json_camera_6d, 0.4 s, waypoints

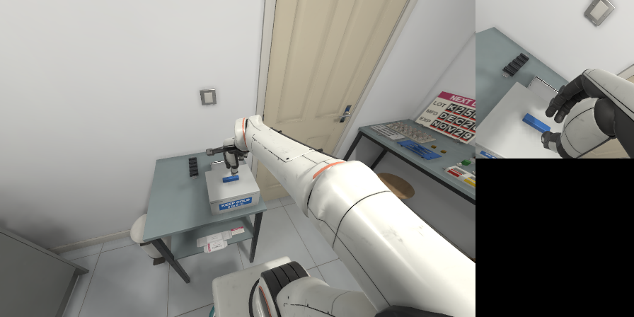R -23 43 685, -1 75 66, -26 -64 72, 27, tips 21 42 176, 33 90 178, 9 90 178, -15 57 89, -31 57 80. Base. Camera 710, 0 -76 -65
{"arm": {"position": [-0.023, 0.043, 0.685], "rotation": [-0.965, 0.167, -0.202, -0.262, -0.643, 0.720], "gripper": 0.027, "thumb": [0.021, 0.042, 0.176], "index": [0.033, 0.090, 0.178], "middle": [0.009, 0.090, 0.178], "ring": [-0.015, 0.057, 0.089], "little": [-0.031, 0.057, 0.080]}, "base": [0.000, 0.000, 0.000]}

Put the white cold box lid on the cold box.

{"arm": {"position": [-0.016, 0.031, 0.642], "rotation": [-0.964, 0.168, -0.204, -0.264, -0.634, 0.727], "gripper": 0.027, "thumb": [0.021, 0.042, 0.176], "index": [0.033, 0.091, 0.178], "middle": [0.009, 0.091, 0.178], "ring": [-0.015, 0.058, 0.092], "little": [-0.031, 0.057, 0.083]}, "base": [0.000, 0.000, 0.000]}
